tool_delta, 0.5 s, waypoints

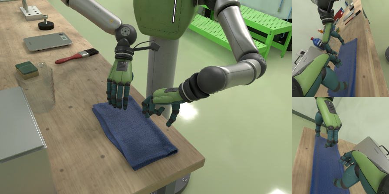R -45 534 732, -1 99 -11, -7 -11 -99, 54, tips 15 12 124, 21 81 126, 4 81 125, -12 82 122, -28 84 109. L 67 534 647, -19 98 -5, 88 14 -45, 54, tips 15 -12 125, 24 -81 126, 6 -81 125, -10 -40 66, -21 -39 59. Camera 1511, 3 58 82, 100 -5 0

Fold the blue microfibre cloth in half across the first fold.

R495579531512514434500t500500500i500500500m500500500r499500500l500500499 L530448524494509566499t500500500i500500500m500500500r500500500l501500500
